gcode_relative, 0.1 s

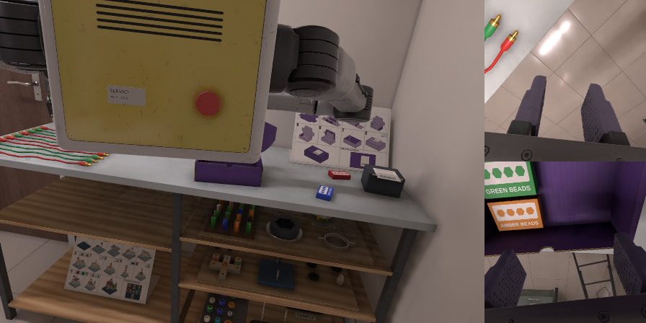R 417 -161 123, 0 0 -100, 4 -100 0, 94. L 372 343 160, 7 -16 -98, -92 -39 0, 40. Base. Camera -493 -80 415, 93 -10 -34, -7 -99 10

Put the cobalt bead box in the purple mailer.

T1 G91 G1 X-4.7 Y-21.1 Z-0.1 A0.1 B-0.1 C4.1 S93.9
